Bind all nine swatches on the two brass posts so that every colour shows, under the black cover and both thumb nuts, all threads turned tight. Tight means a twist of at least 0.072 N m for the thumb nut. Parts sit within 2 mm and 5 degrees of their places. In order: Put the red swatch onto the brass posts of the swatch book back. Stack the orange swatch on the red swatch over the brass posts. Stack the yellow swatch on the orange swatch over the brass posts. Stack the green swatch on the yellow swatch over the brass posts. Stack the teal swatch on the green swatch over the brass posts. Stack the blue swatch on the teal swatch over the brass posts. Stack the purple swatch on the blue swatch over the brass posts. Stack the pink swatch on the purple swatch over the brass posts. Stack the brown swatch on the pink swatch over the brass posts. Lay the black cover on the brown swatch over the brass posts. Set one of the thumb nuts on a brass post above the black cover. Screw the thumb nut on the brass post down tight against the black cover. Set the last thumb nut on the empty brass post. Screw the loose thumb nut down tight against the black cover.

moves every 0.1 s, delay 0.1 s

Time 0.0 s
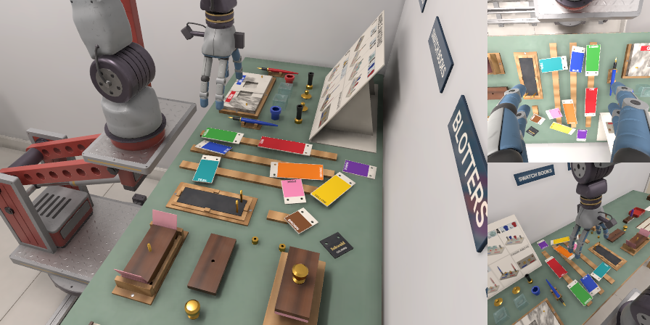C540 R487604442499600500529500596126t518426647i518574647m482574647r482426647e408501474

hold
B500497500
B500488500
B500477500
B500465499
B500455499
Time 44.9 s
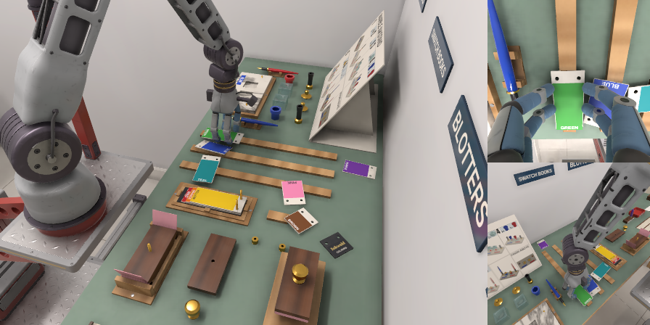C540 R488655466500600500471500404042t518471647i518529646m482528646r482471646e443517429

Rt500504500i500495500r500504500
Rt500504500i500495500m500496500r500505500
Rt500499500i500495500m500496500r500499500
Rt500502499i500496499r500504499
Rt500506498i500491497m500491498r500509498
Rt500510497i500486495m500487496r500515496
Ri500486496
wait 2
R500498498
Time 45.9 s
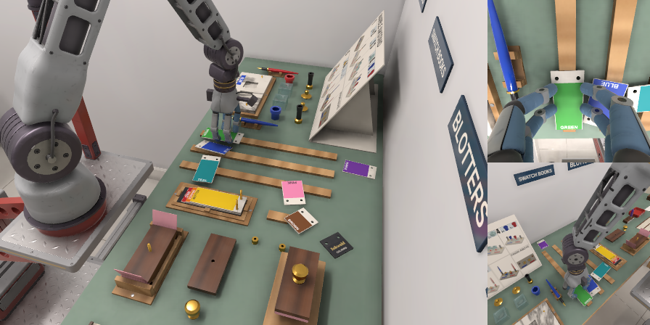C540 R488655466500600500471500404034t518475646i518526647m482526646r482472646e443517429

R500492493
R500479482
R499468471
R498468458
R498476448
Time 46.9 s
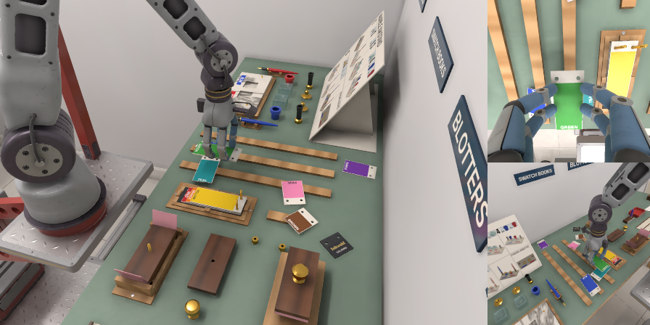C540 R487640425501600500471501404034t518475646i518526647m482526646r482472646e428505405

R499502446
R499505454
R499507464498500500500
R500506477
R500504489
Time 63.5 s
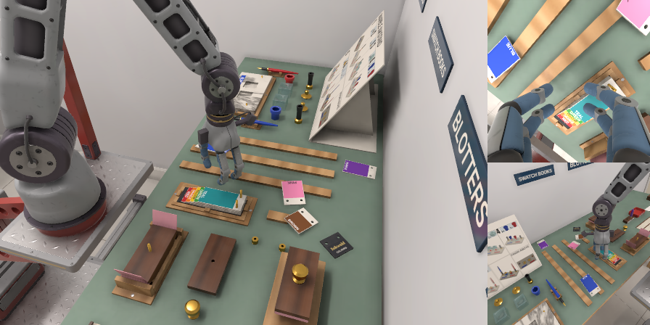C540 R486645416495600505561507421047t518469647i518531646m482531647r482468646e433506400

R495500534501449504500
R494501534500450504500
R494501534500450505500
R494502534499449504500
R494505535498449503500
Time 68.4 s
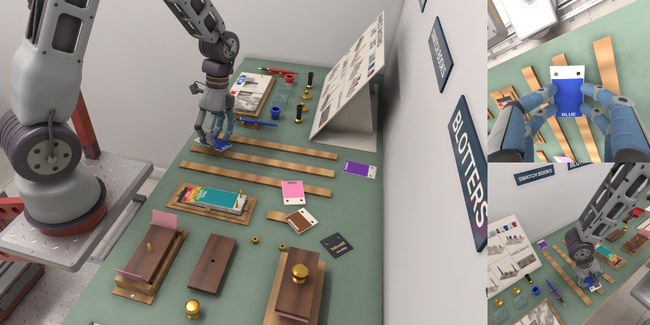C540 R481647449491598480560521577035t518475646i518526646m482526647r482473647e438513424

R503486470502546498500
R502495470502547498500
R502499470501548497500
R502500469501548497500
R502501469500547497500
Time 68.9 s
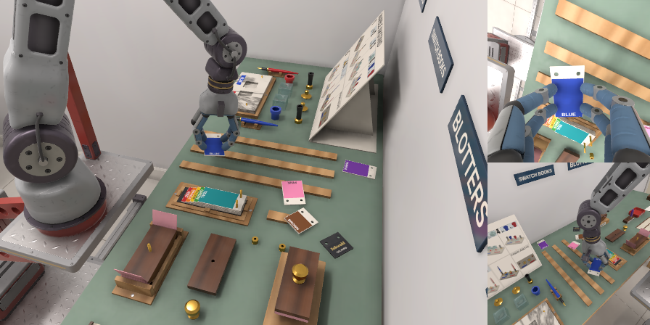C540 R482640434485599496599515505035t518475646i518526646m482526647r482473647e433507409

R502501469499547496500
R502500470498548496500
R502500470498548497500
R502501470498547498500
R501502470497547498500
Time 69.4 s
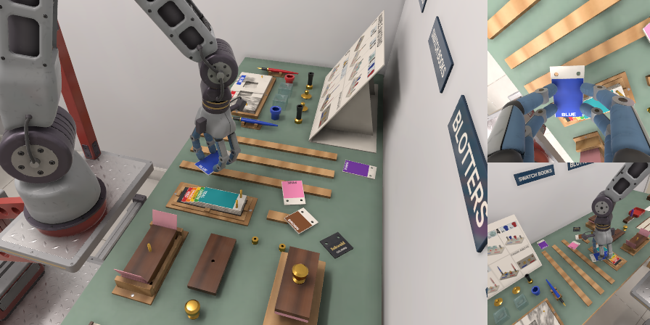C540 R483640417493600505566508425035t518475646i518526646m482526647r482473647e428505400

R501504471496547498500
R502505473496545499500
R502505477497538499500
R501505482497529500500
R500503489498518500500
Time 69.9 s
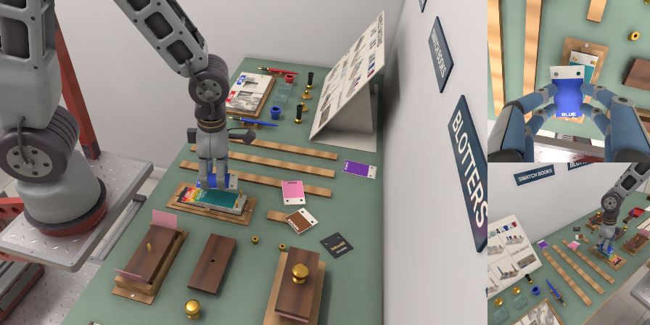C540 R484642402499600502489502401035t518475646i518526646m482526647r482473647e426504396

R501501495499509500500
hold
hold
hold
hold
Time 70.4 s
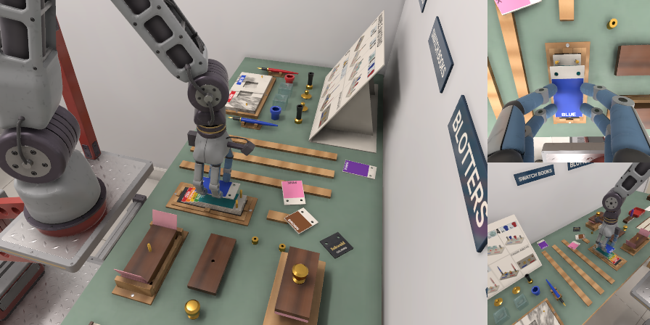C540 R484643399499600501471500404035t518475646i518526646m482526647r482473647e427504395

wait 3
R501501499
R503501499
R504501499500501500500
R504501499
R505501499
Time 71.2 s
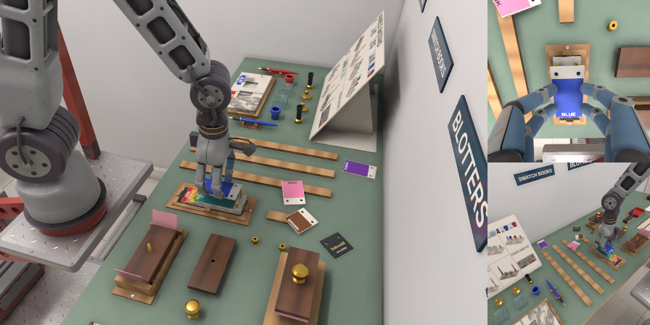C540 R485643399499600501471500404035t518475646i518526646m482526647r482473647e428504395

R505501499
R505501499
R504502499
R502503499
R501504499
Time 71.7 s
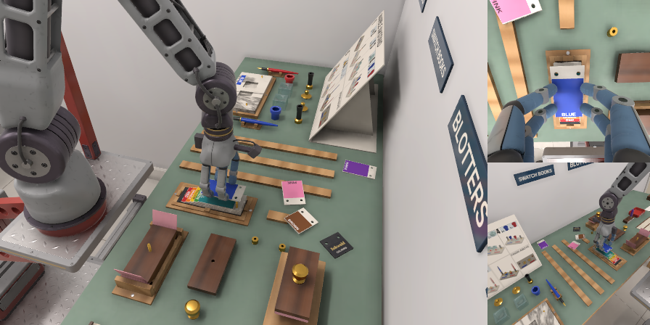C540 R487644398499600501471500404035t518475646i518526646m482526647r482473647e430505395

R500505500
R500505500
R500505500
R500505501
R500504500
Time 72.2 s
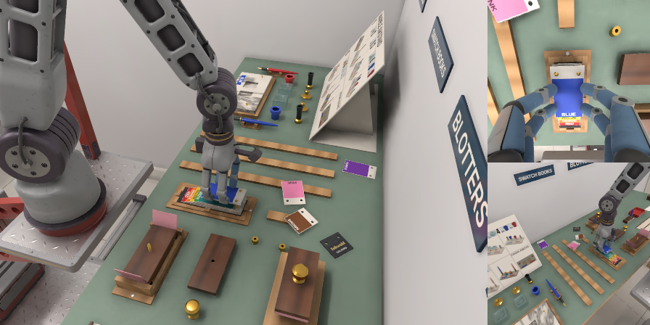C540 R487647398499600501471500404035t518475646i518526646m482526647r482473647e433506395

R500503499
hold
R500501501
R500501501
R500501500
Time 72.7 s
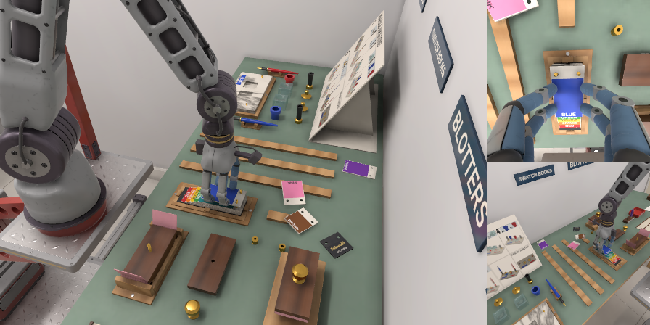C540 R487648398499600501470500404035t518475646i518526646m482526647r482473647e434506395

R500502499
R500504500
R500504500
R500504500
R500504500
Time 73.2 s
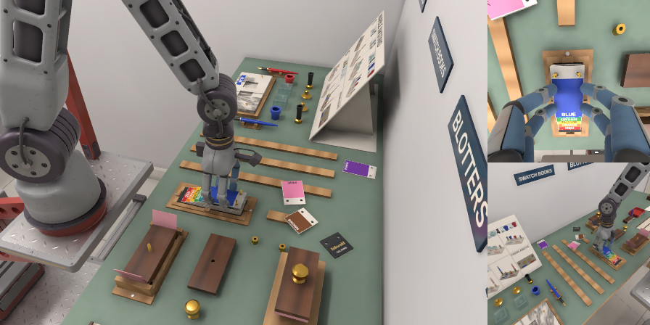C540 R487649398499600501471500404035t518475646i518526646m482526647r482473647e436507395

R500504500
R500503500
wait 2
Rt500505498i500490497m500487496r500515495
Rt500501500i500495499m500493498r500508498
Rt500497500i500501500m500501499r500501499
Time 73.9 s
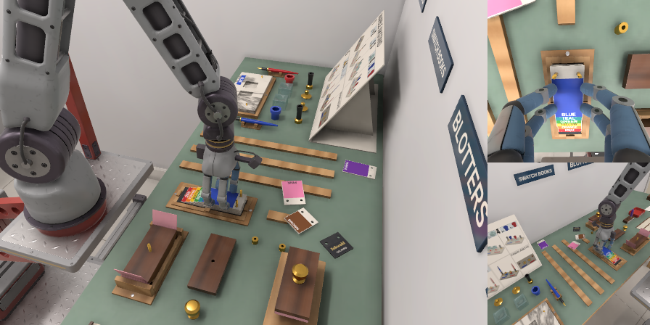C540 R487651398499600501471500404035t518475646i518526646m482526647r482473647e437508395

Rt500496501i500504501m500504500r500498500
Rt500496501
Ri500504501r500497500
Rt500499500
Ri500501500
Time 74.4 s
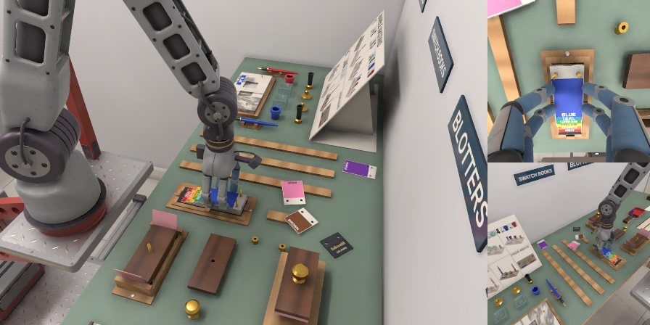C540 R487651398499600501471500404042t518471647i518529647m482529646r482471647e437508395

R500498500
R500494500i500499500r500501500
R504487502500496499500r500501500
R510478504500489500500
R521476508500479500500
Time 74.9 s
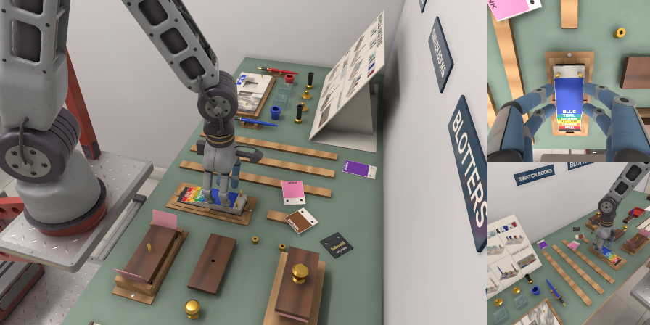C540 R489647399500600501475501403042t518471647i518529647m482529646r482471647e435507395

R533483512500468500500
R542492516499458500500
R548498519499452500500
R552500520500449499500
R553500520501448499500
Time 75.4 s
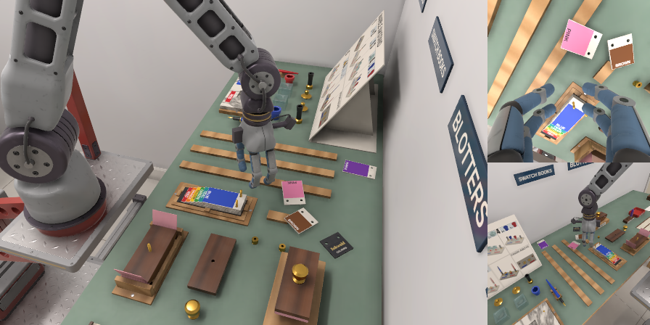C540 R510641406499600499545500411042t518471647i518529647m482529646r482471647e441509398

R552499520500448500500
R552500520500448499500
R552501520500448499500
R552501520500448499500
R552504520500447499500
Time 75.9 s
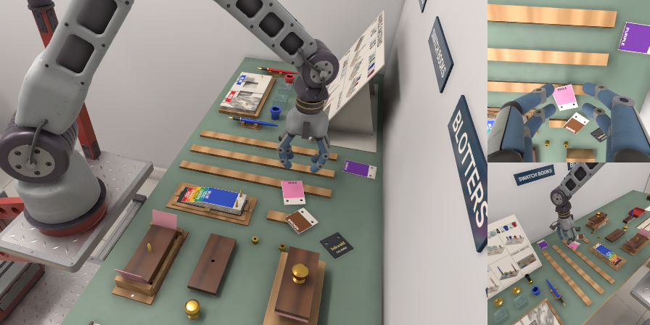C540 R538641417499600499599501488042t518471647i518529647m482529646r482471647e461521404

R552508520500447499500
R552514520500448500500
R551518519500449500500
R546520517501455499500
R537517514501463499500
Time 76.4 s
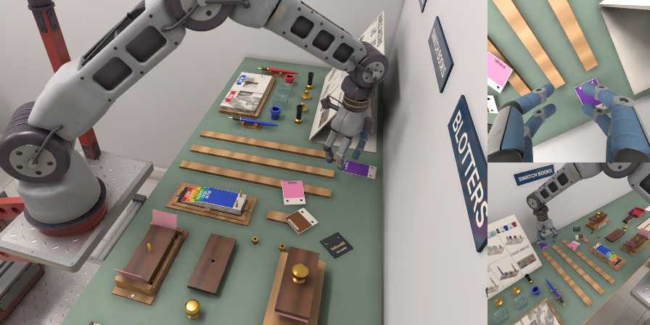C540 R566648427499600499567501575042t518471647i518529647m482529646r482471647e481541410

R526512510500474499500
R514507506500485499500
R506503502500494499500
hold
hold
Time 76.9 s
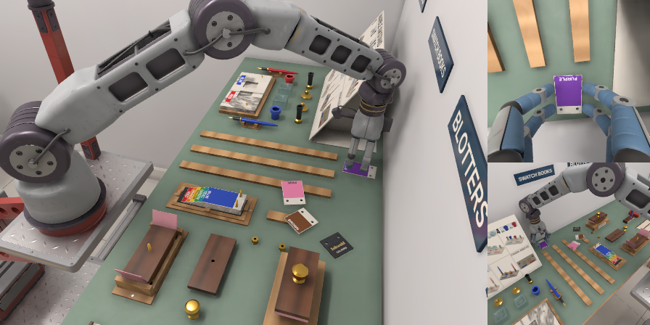C540 R576652431500600500538500593042t518471647i518529647m482529646r482471647e490555413

R500499500
hold
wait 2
R500502499500499500500
R500504499
R501506499
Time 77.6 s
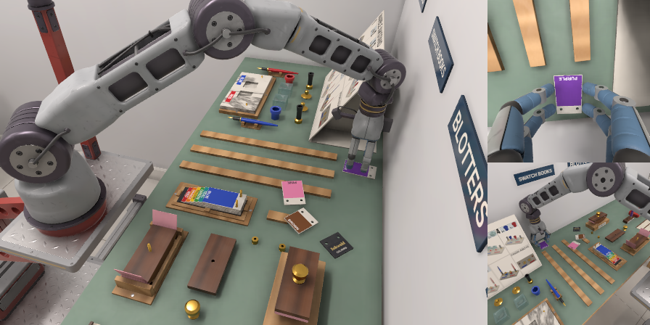C540 R576653431500600500537500593042t518471647i518529647m482529646r482471647e490555413

R501507499
R500508499
R500508500
R500507500
R500505500
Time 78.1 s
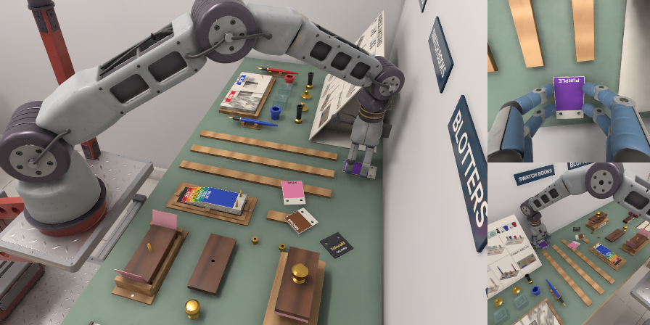C540 R577657430500600500537500593042t518471647i518529647m482529646r482471647e491557413

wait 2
R500501500i500501500
hold
Rt500502500i500498500m500498500r500502500
Rt500505500i500495500m500495500r500505500
hold
Rt500505500i500495500m500495500r500505500
Rt500505500i500498500m500499500r500505500
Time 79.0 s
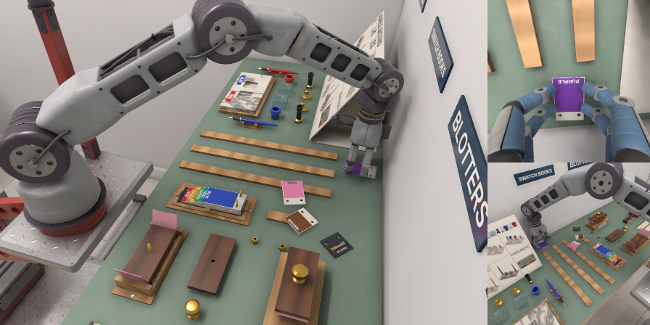C540 R577657431500600500537500593037t518474647i518527647m482527647r482473647e491557413

Rt500505500i500500499r500501500
Rt500503499i500495499m500495499r500505499
Rt500506498i500489497m500489497r500510497
Rt500509496i500484495m500484495r500514495
hold
Ri500484496
Rr500515496
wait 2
R500498500
R498495500
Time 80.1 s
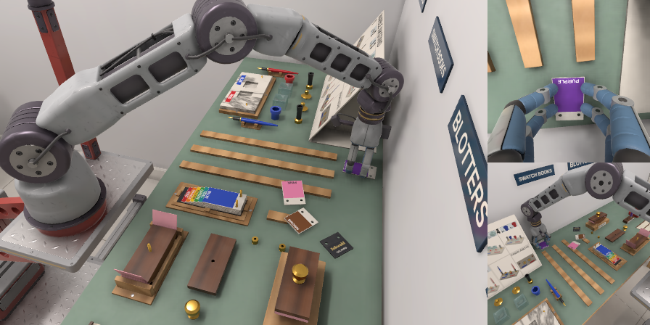C540 R576657430500600500537500593034t518476646i518527647m482527647r482474647e491557413

R490489499500499500500
R480487498500498500500
R466490496500497500500
R456496495500496500500
R452499495500496500500
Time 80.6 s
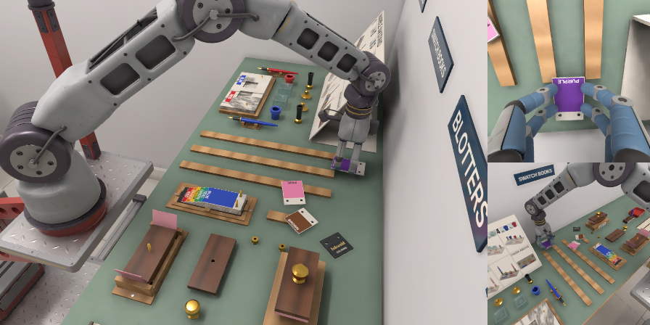C540 R565653429500600500534500594034t518476646i518527647m482527647r482474647e485547412

R456502496500497500500
R468505497500498501500
R481507498500498501500
R492507499
R498503500
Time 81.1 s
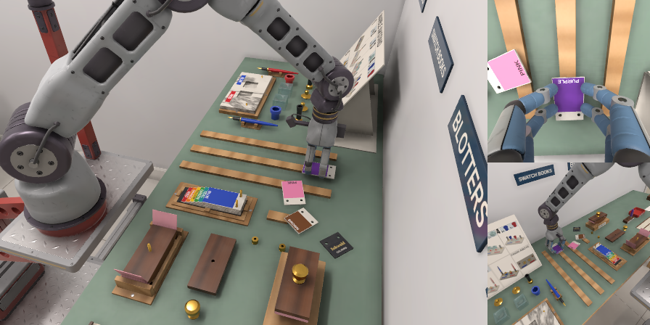C540 R548655428500600500529500596034t518476646i518527647m482527647r482474647e474534411

R500502500
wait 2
Rt500508497i500486496m500486496r500513496
Rt500502499i500493498m500493498r500506498
Rt500495500i500502500m500501500r500498500
Rt500493500i500505500m500504500r500495500
Rt500492500i500506500m500506500r500495500
Rm500506500r500494500
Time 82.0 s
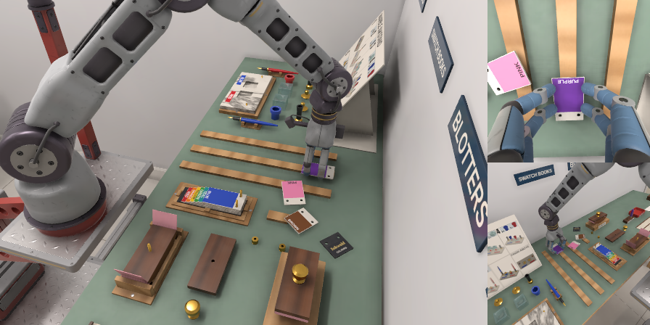C540 R548655428500600500529500596041t518471646i518529647m482528647r482471646e474534411

Rt500498500i500502500r500498500
Rm500501500
Rt500501500m500499500
hold
R500498500500501500500
R500495500500504500500
R500491500500510500500
